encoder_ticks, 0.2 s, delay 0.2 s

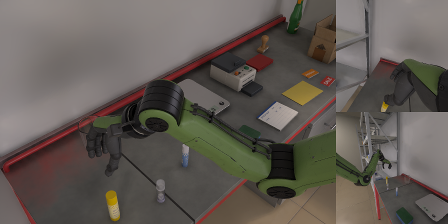R joints 31 17 100 -93 53, 624 -292 928, 26 22 -94, 64 -77 0, 46, tips 15 16 124, 21 78 125, 4 77 125, -12 78 122. Torso joints 664. Camera 470 137 1435, 3 -76 -65, -100 -4 0
2397,2241,3190,991,2653,46,15,16,124,21,78,125,4,77,125,-12,78,122,664

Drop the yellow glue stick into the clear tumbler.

2403,2242,3194,982,2651,46,15,17,124,21,78,125,4,78,126,-12,79,122,621
